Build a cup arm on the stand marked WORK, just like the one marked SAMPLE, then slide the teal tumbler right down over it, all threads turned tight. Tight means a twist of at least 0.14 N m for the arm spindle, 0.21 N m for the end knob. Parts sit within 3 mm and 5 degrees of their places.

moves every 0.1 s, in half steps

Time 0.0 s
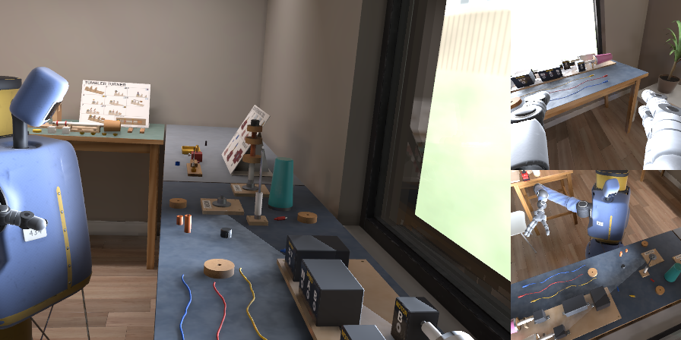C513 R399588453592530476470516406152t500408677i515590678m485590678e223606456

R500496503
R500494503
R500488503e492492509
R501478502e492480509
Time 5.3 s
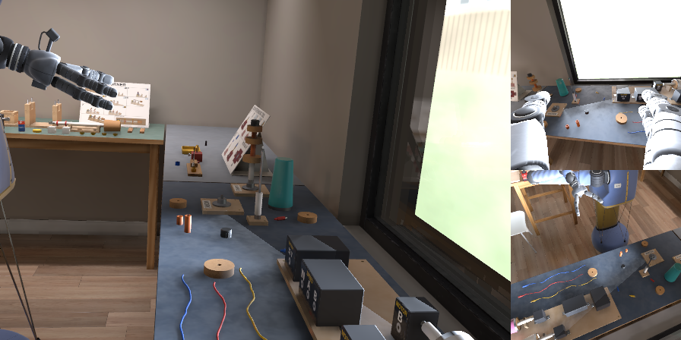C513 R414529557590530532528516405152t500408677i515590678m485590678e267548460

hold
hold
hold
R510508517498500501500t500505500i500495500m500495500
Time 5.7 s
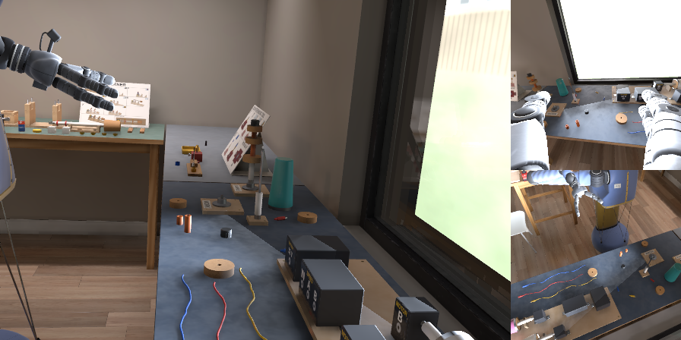C513 R414530557590530532528516405152t500408677i515590678m485590678e267548460

R526522531498498504500t500512500i500488500m500488500
R545538546495498506500t500511500i500489500m500489500
R556550558493498508500t500510499i500490499m500490499
R563558568492496509500t500507499i500489499m500489499
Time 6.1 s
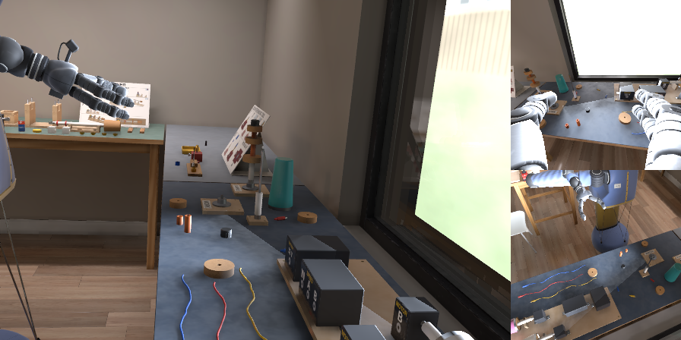C513 R422537565588534532529514405134t500421677i515577678m485577678e284546459

R566560571492496509500t500506500i500489500m500489500
R563558570492498509500t500506500i500488500m500488500
R563558570492498509500t500507500i500487500m500487500
R563556568493498508500t500508500i500488500m500488500
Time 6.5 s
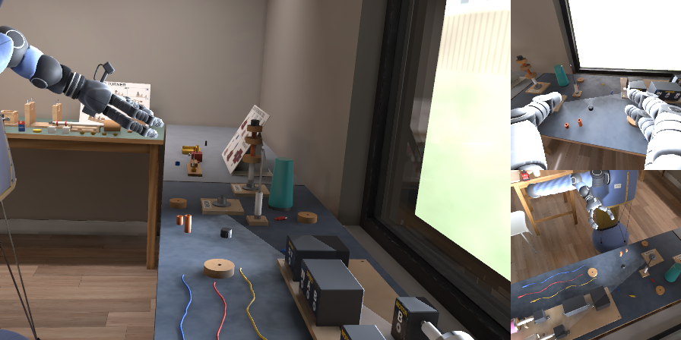C513 R436551579585541533531511406111t500429677i515562678m485562678e316550462

R562556569494498509500t500508500i500488500m500488500
R562556569493498510500t500508500i500488500m500488500
R562556569492498509500t500509500i500488500m500488500
R563556568492498509500t500510500i500488500m500488500e611530552
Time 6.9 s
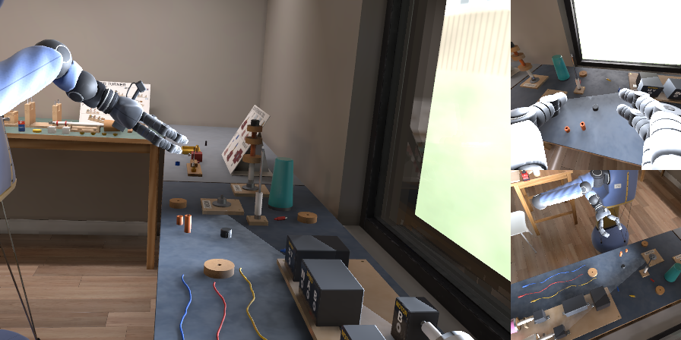C513 R450564593581549533533509406086t500439677i515548678m485548678e345557471

R564558569492498509500t500510500i500495500m500495500e606530555
R563558570492498509500t500509500i500495500m500495500e599530556
R562558569492498509500t500511500
R562556566493498508500t500501500i500499500m500499500
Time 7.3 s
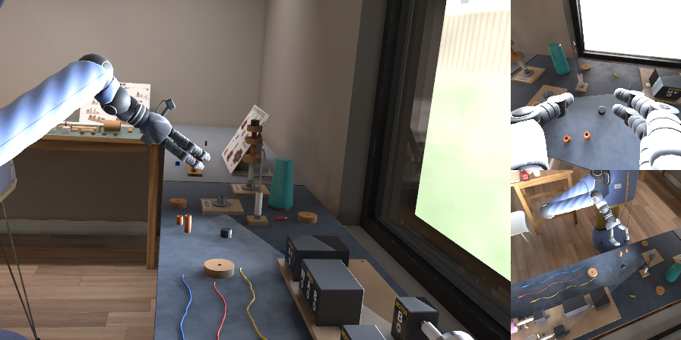C513 R464577607577556532534506406067t500451677i515541678m485541678e368563484

R563556568493498508500t500507499i500492499m500492499
R563558568490496507500t500503500i500499500m500499500
R563558568490496507500t500505500
R564558569493498508500t500504500i500499500m500499500
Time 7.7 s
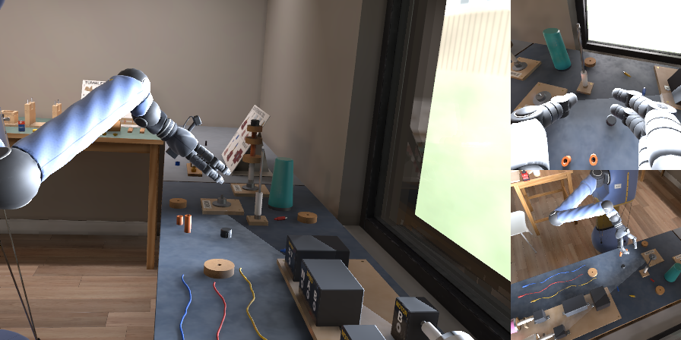C513 R478591621572562530537502407059t500456676i515538678m485538678e385570498

R563556568493498508500t500503500i500502500m500502500e560520567
R559554566493498508500i500501500m500501500e552494556
R553546558495498506500e543490550
R540534543495498504500
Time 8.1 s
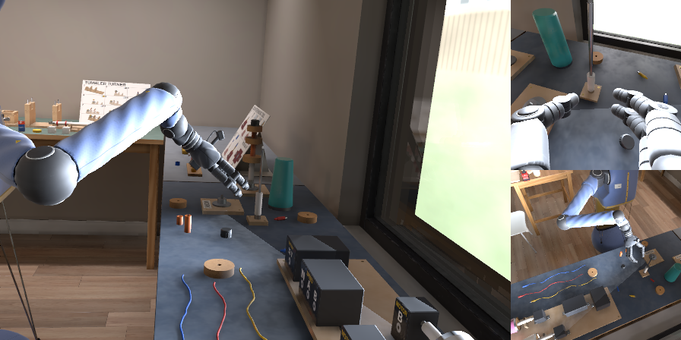C513 R491603635567568528539500408057t500459676i515539678m485539678e397570512

R526522528497498502500
R512508513
hold
hold
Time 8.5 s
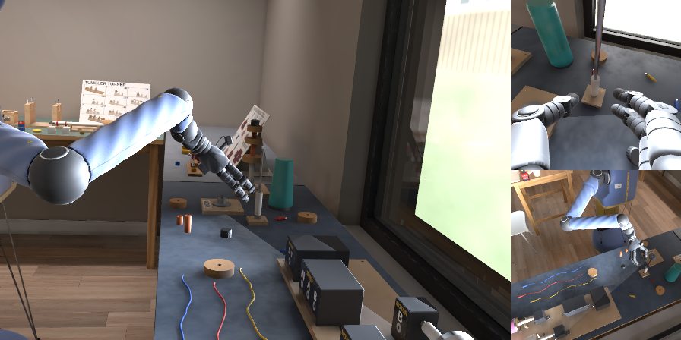C513 R495607638566570528539500408057t500459676i515539678m485539678e400571516

hold
hold
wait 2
R497494502
R495492504
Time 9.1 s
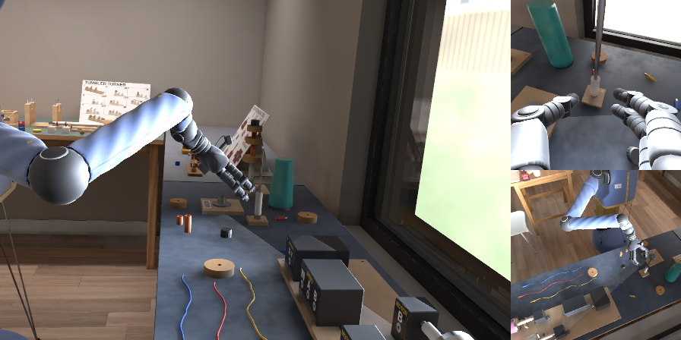C513 R494606639566569528539500408057t500459676i515539678m485539678e400571516

hold
hold
hold
R509506508t500505500i500495500m500495500
R520514513
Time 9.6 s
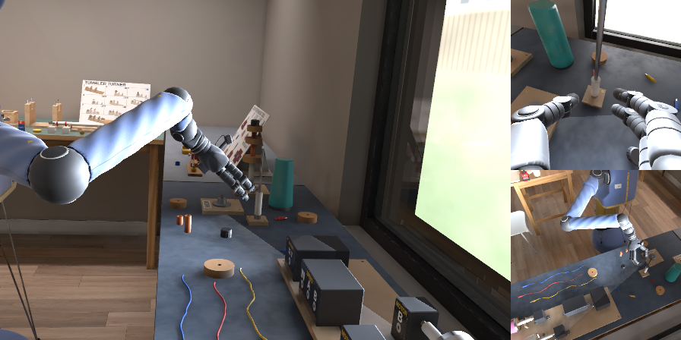C513 R494606639566569528539500408057t500459676i515539678m485539678e401571517

R528520517t500505500
R530518517t500505500i500495500m500495500
R530518520t500505500i500495500m500495500
R529520518t500505500
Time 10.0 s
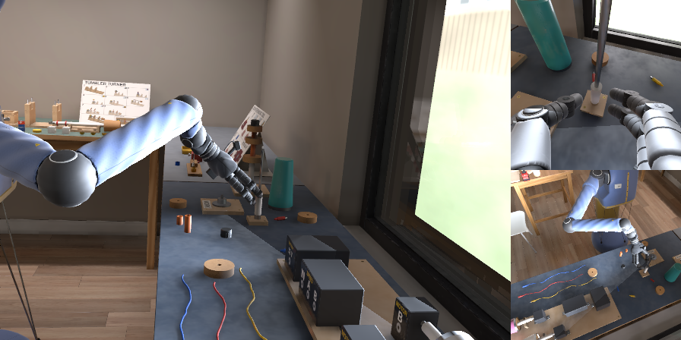C513 R502611642566570528539500408043t500467677i515532678m485532678e403574521

R525516516t500505500i500496500m500496500
R518512511t500505500i500496500m500496500
R508504507t500505500i500496500m500496500
R502500503t500505500i500496500m500496500
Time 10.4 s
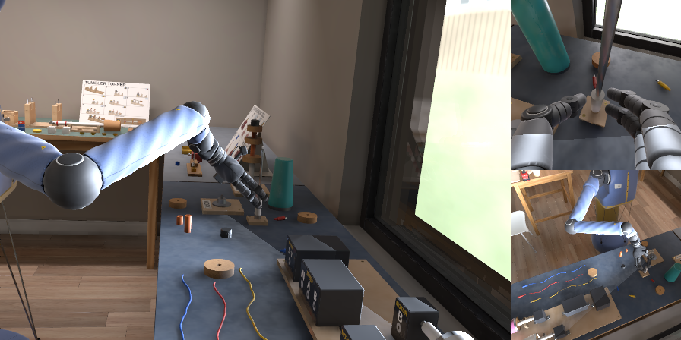C513 R506614645566570528539500408033t500472676i515528678m485528678e405576524

R498496501t500505500i500496500m500496500
Rt500505500i500496500m500496500
Rt500505500i500496500m500496500
Rt500505500i500496500m500496500
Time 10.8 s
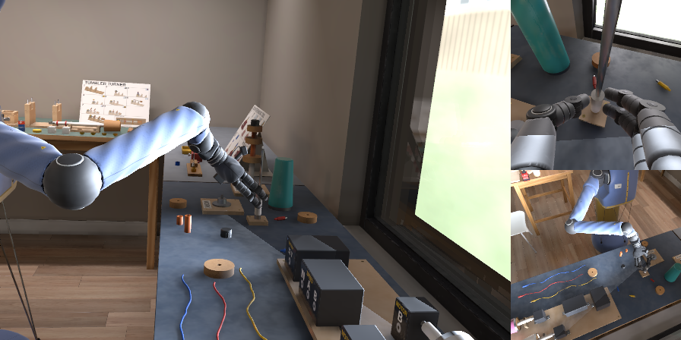C513 R506614645566569528539500408021t500479676i515523678m485523678e405576524

Rt500505500i500496500m500496500
Rt500505500i500496500m500496500
R497494502t500499500i500501500m500496500
R498476501i500501500m500495500
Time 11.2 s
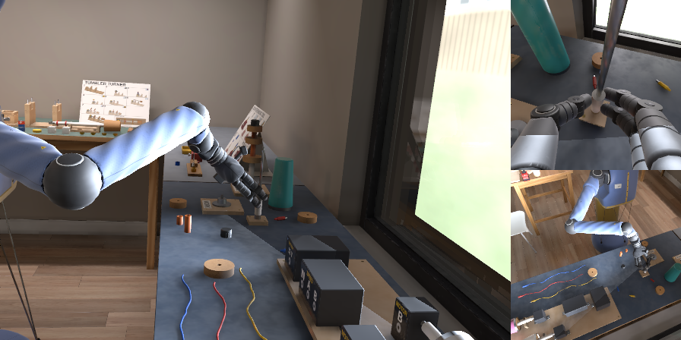C513 R506614645566569528539500408015t500482677i515520678m485519678e405576524

R496458505t500506498i500496499m500497499
R480444523500494500500t500513496i500491498m500495498
R460448543500484500500t500514495i500489497m500494497
R446462561500478500500t500510496i500491497m500493497
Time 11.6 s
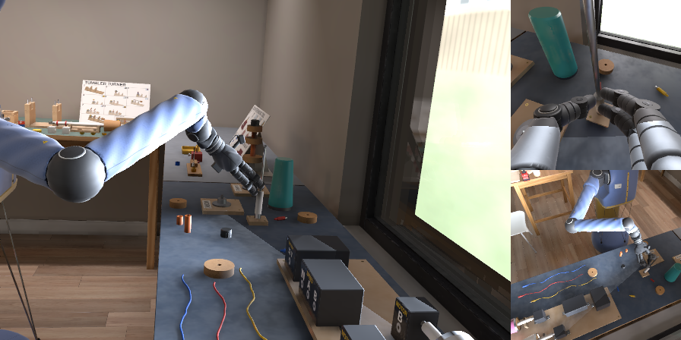C513 R502605649565569532544500410000t500491674i515514677m485514676e406572525

R434482575498472501500t500507497i500493498m500493498
R430494580498470501500t500495504i500502502m500502502
R430496580500470500500t500496505i500501503m500502503
R434496575501472502500i500500502m500500502
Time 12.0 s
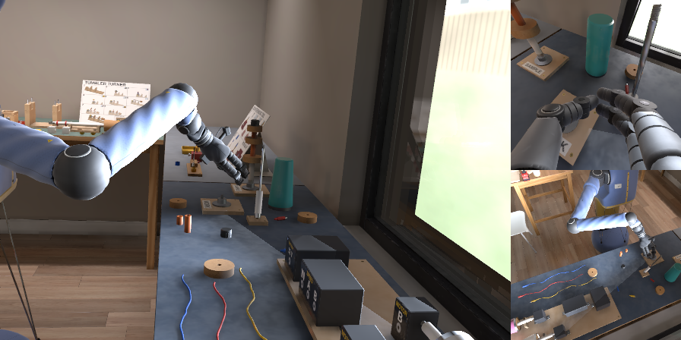C513 R489603665557569543561499421000t500492675i515512677m485512677e408572529

R439494568501474502500t500500501i500497501m500498501
R454494552501480502500t500501500i500496500m500496500
R468496534500488500500i500496500m500496500
R483496518500494500500t500505498i500497499m500497499
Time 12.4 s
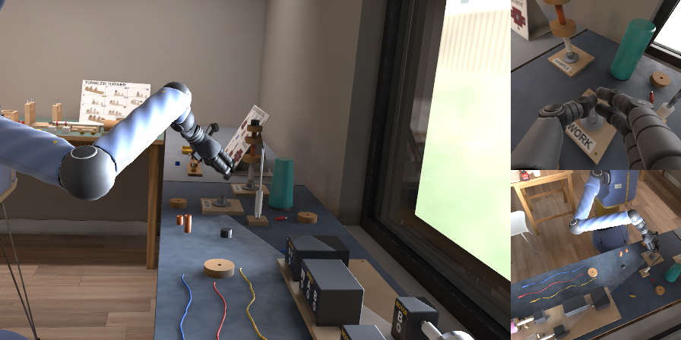C513 R479602675551570551571500429000t500492676i515509678m485509678e410573532

Rt500510495i500494497m500494497
Rt500513494i500491496m500492496
R498498501t500509496i500494497m500494497
Rt500502499i500498499m500499499
Rt500499500i500501500m500501500
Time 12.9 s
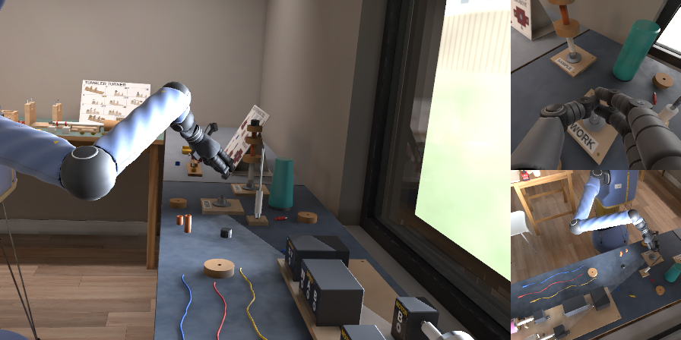C513 R478602677550570552572500431000t500495675i515507677m485507677e410573533

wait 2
Rt500501500i500499500
hold
R499498498
R506498485496506498500t500493501i500507501m500507501
R514500469490512497500t500478502i500519501m500519502e500478497
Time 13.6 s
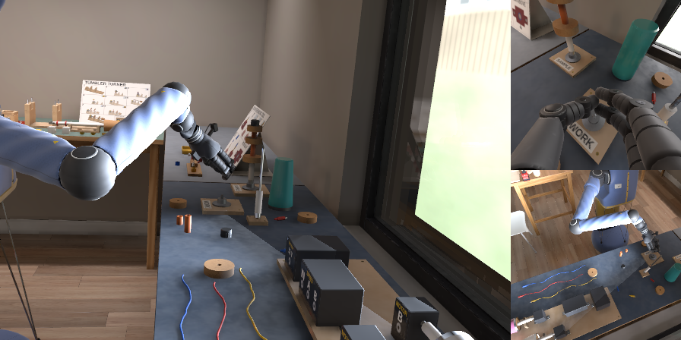C513 R478603676550570551572500430000t500494676i515508678m485508677e410573532

R523502450486520498500t500473501i500526500m500526501e501444494
R529504436480524497500t500475500i500523500m500522500e501418492
R534502429478526497500i500514500
R536504428478528497500e505398506
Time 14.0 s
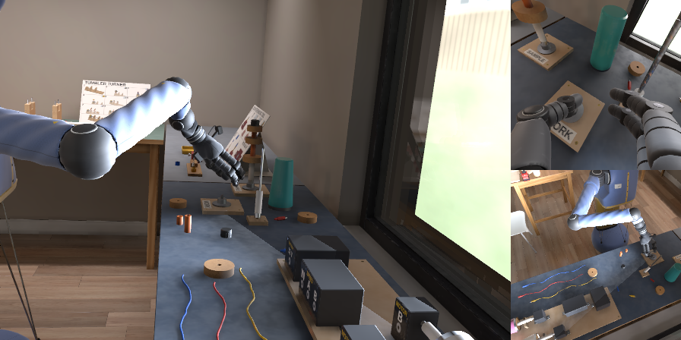C513 R485604662559574533559489420048t500464677i515535678m485535678e411559531

R536506431479528498500t500498500e500384507
R533502430480528497500e500390513
R522504446483522498500e500420517
R515500466487514500500e502440519
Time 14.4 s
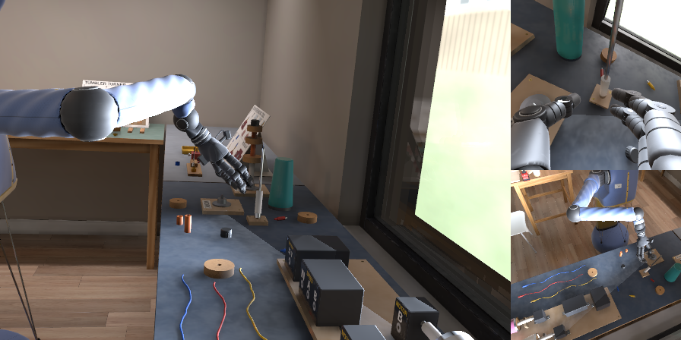C513 R492606648564575513544477413052t500462677i515536678m485536678e411538533

R508498484493508500500e503464518
hold
hold
hold
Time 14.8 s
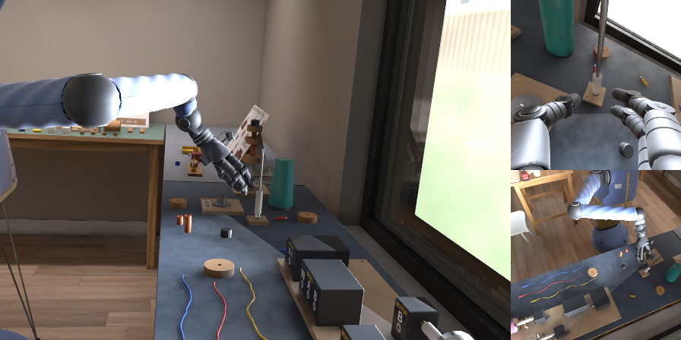C513 R494606646565576508541474412052t500462677i515536678m485536678e411533535

hold
hold
hold
R497498502
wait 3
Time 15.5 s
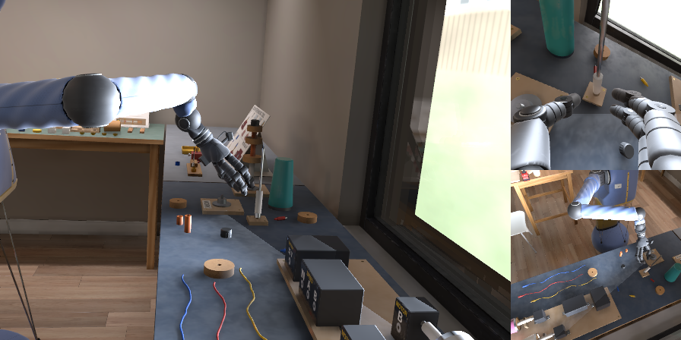C513 R494606646565576508541474412052t500462677i515536678m485536678e411533535

R509504506t500505500i500495500m500495500e501492504
R522512509e502480513
R531518512t500505500i500495500e506492515
R533520510t500505500i500495500m500495500e510510517
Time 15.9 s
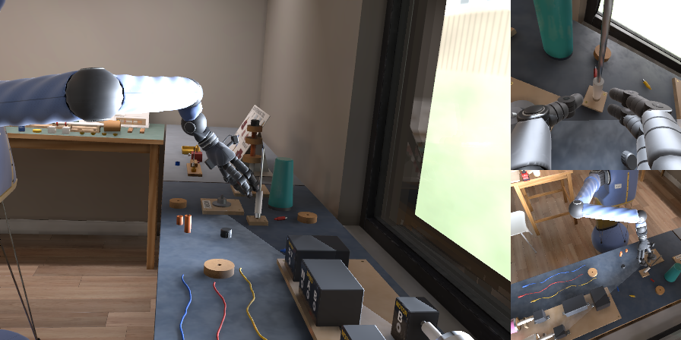C513 R498609647564576508541474412043t500467677i515532678m485532678e412530538

R534520509t500505500i500495500
R533520510t500505500i500495500m500496500
R527516510t500505500i500495500m500496500
R519512508t500505500i500495500m500496500
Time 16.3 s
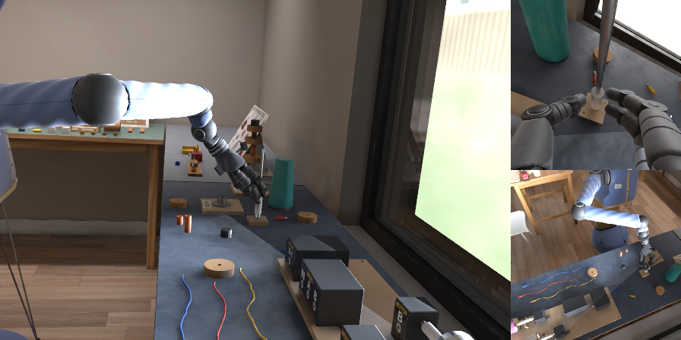C513 R506614649564576508541475412030t500473677i515526678m485527678e414533541

R509504506t500505500i500495500m500496500
Rt500505500i500495500m500496500
Rt500505500i500495500m500496500
Rt500505500i500495500m500496500
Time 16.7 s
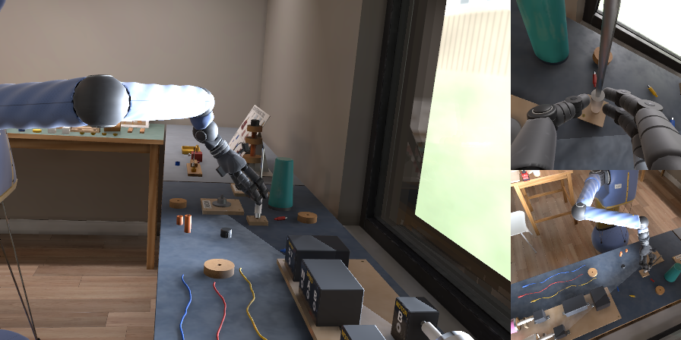C513 R506614649565576508541474412019t500480677i515520678m485522678e414534542

Rt500505500i500495500m500496500
Rt500501500i500494500m500496500
Ri500499499m500496500
R499496498504500499500i500500499m500496500
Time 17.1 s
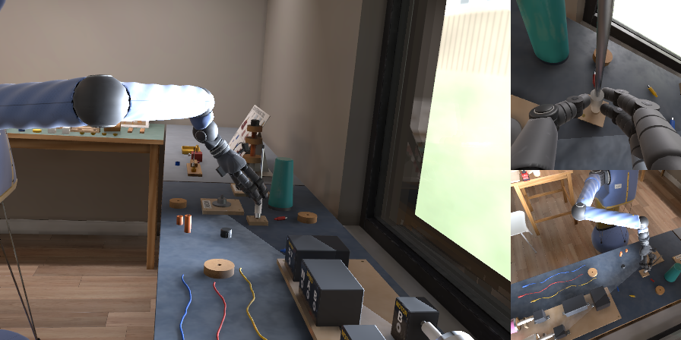C513 R506614649565576508541475412016t500480677i515518679m485518678e414534542

R496496495509500498500t500502499i500498499m500501500
R497496492512500499500t500508497i500492498m500496499
R497496492513500500500t500513495i500488496m500492497
R498494494514500499500t500514495i500488496m500491497
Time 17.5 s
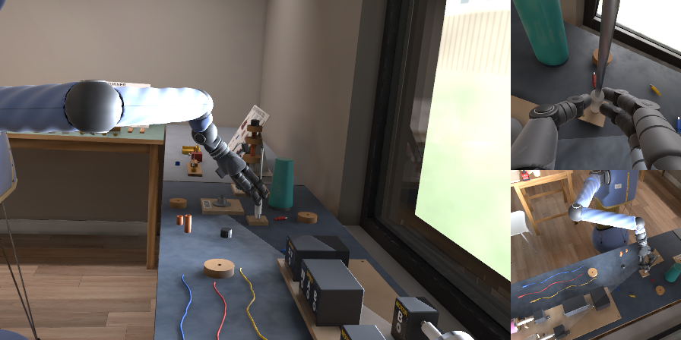C513 R506614648565575514541482410013t500482676i515517678m485517678e412536536

R497494492516500498500
R497494492516500498500t500513495i500488496m500491497
R497494492514498499500t500514494i500487495m500490496
R495494494514498499500
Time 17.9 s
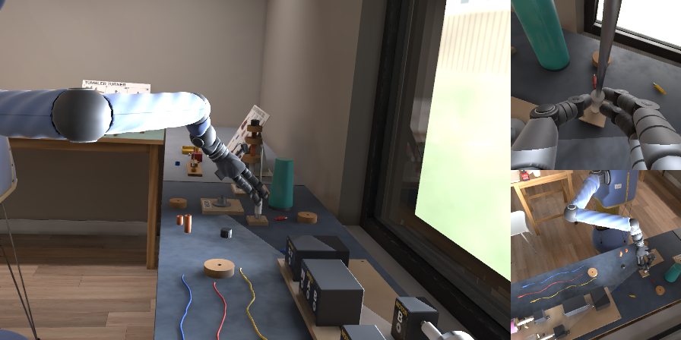C513 R506614646565573521540490409012t500482676i515517678m485517678e408540528

R495494494514500499500
R497488492514500499500t500516494i500485495m500489496
R498480494512498499500t500517493i500485494m500488495
R498470497
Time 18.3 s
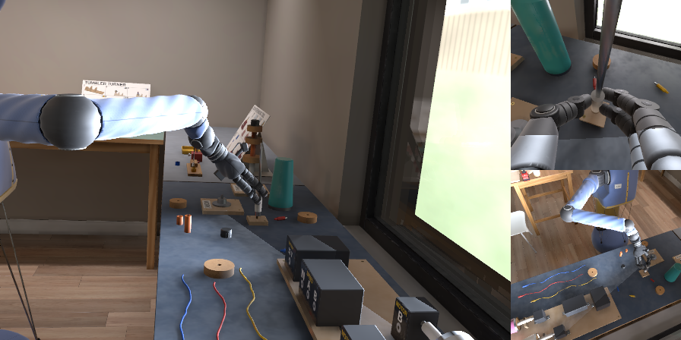C513 R506612645566570528541499409012t500483676i515517678m485517678e404543522

R497460502504500499500t500516493
R496456505502500499500
R498462501
R498476501
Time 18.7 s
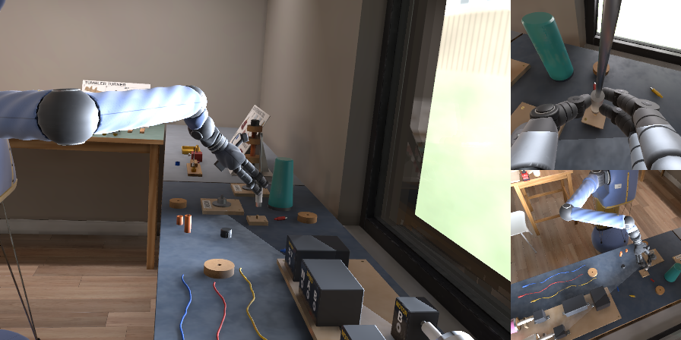C513 R506604645566569530541500409012t500483676i515517678m485517677e403540521

hold
hold
hold
hold
R482496516500494500500
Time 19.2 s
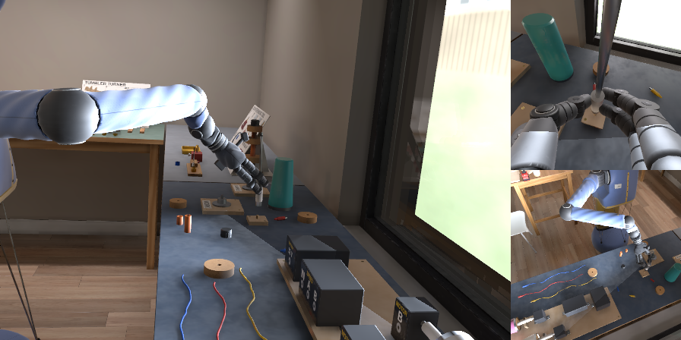C513 R506604645566569530541500409012t500483676i515517678m485517677e403540521

R466494535500488500500e500498500
R448494557500482500500
R436492571500476500500
R427494580500472500500
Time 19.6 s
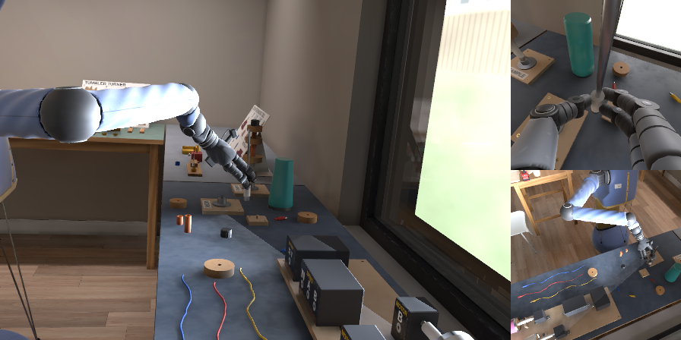C513 R495603658561569539554500416012t500483676i515517678m485517677e404539522

R427492580500470500500
R430494577500470500500
R436494571500474500500e509498516
R449494556501480502500
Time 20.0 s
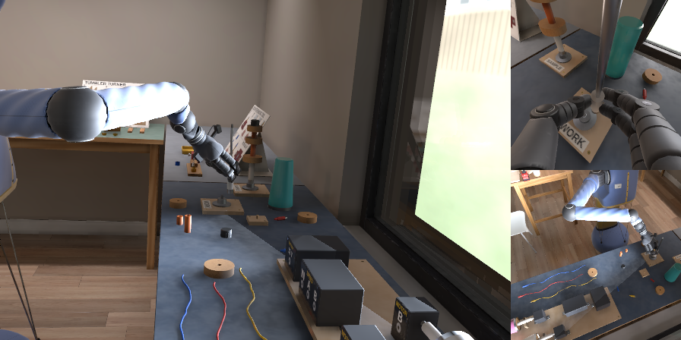C513 R481603673552569550569499428012t500483676i515516678m485517677e406539526

R464492539500486500500
R483496518
hold
hold
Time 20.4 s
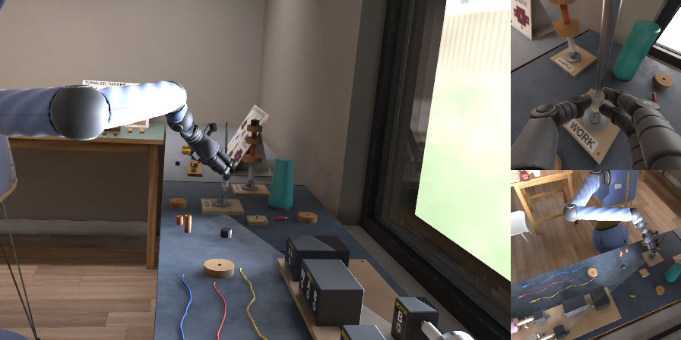C513 R478603676550569552572499431012t500483676i515516678m485517677e407539527

hold
R497496502
hold
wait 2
R491504494500500503500
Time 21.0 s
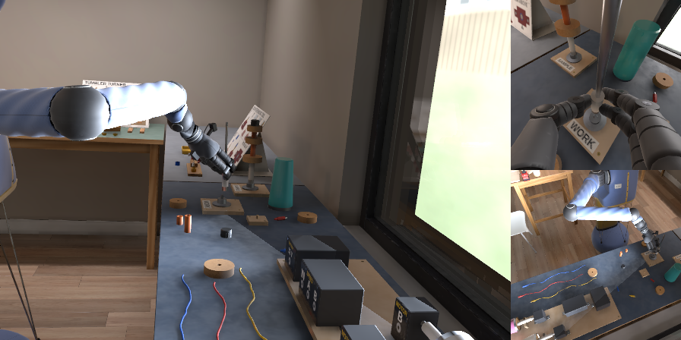C513 R478602677550569552572500431012t500483676i515516678m485517677e407539527

R486510488496500505500
R488512491
R493512498
R496512501
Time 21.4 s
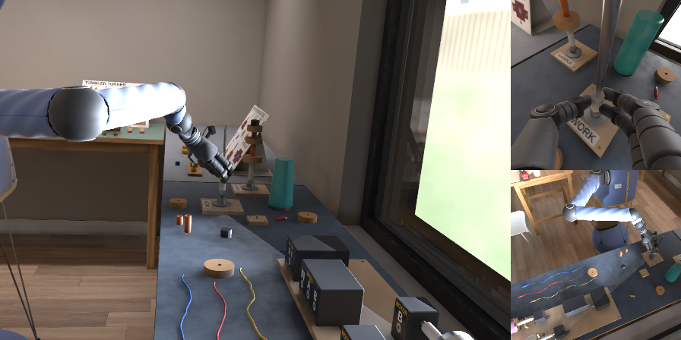C513 R476605675549571551572500431012t500483676i515516678m485517677e407540526

R498510501
R498508501
R497506502
R497502502
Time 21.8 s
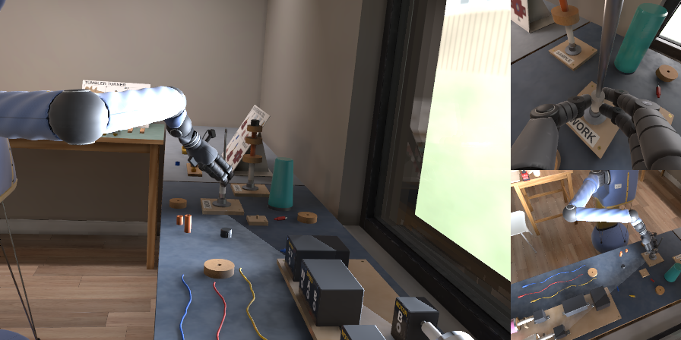C513 R476608675549571551572500431011t500483676i515517678m485517677e407541526

hold
hold
R495498504500508500500
R495498504500518500500
R494500505500526500500
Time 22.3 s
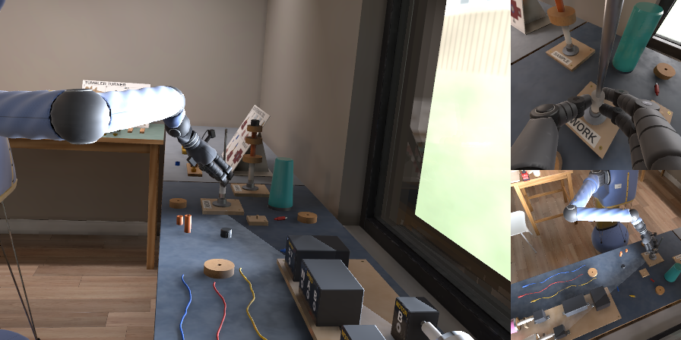C513 R476608675551571548568500427011t500483676i515517678m485517677e408540528

R493500508500534500500
R493500508498538501500
R493500508498538501500
R493500508500538500500
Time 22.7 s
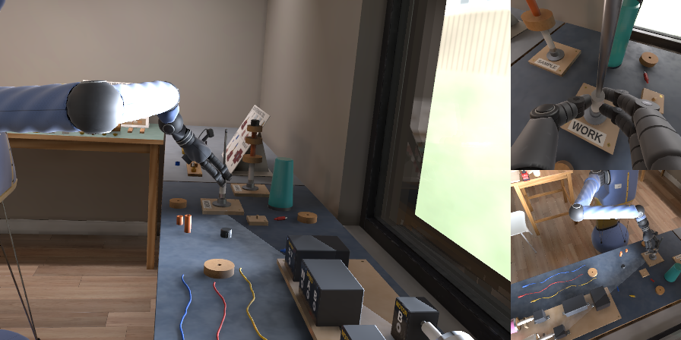C513 R476608675561571534548501412011t500483676i515517678m485517677e413536539

R493500508500540500500e530462583
R493500508498540501500e526440595
R494500509497538500500e520426600
R495500506497540500500e515420606
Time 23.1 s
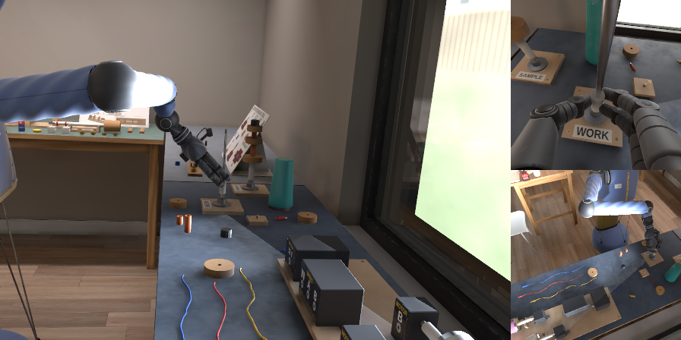C513 R476608676567571518525501403011t500483676i515517678m485517677e418524556

R495500506498540501500e508420611
R496500508498540501500e502420616
R496500508498540501500e497428617
R495500506498540501500e493438615
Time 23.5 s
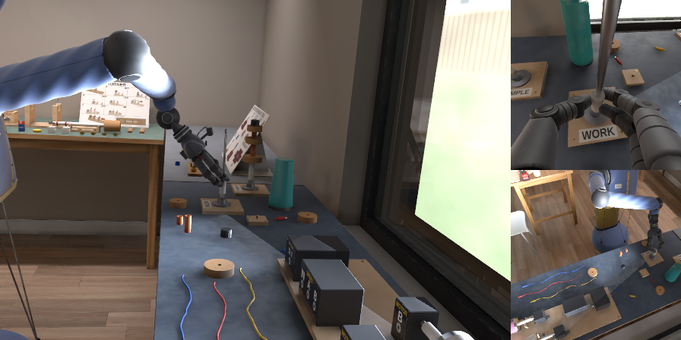C513 R476608676570572497495501400011t500483676i515517678m485517677e418508579

R495500506499540498500e489442616
R498500507499540498500e483446615
R498500507498538501500e478448611
R496500505498532501500e476456595
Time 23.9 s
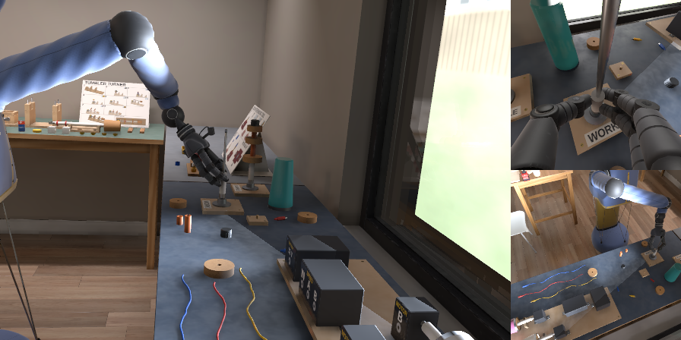C513 R476608676567571480471501404011t500483676i515517678m485517677e415495601

R495500504500524500500e478464577
R495500504500514500500
hold
R496500501
